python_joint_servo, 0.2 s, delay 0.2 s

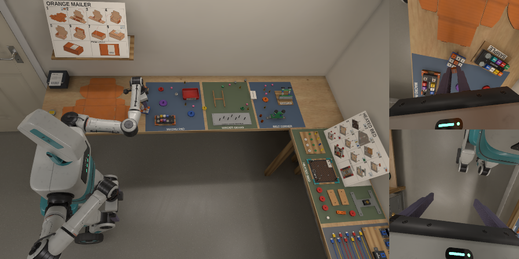R joints -11 136 44 120 -38 86 -128, 303 -217 1064, 0 0 -100, 0 100 0, 128. L joints 89 -12 83 99 -83 -93 -66, 429 505 879, 13 5 -99, -34 94 1, 17. Torso joints 276. Base. Camera 511 -583 2394, 13 50 -86, 99 -10 10
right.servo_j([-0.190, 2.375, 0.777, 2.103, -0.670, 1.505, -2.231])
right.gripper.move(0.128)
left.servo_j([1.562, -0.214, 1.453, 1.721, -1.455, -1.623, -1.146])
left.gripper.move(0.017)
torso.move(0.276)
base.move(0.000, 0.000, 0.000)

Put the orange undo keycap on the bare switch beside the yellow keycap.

right.servo_j([-0.192, 2.374, 0.775, 2.107, -0.672, 1.500, -2.229])
left.servo_j([1.566, -0.297, 1.469, 1.542, -1.426, -1.622, -1.205])
left.gripper.move(0.000)
torso.move(0.278)
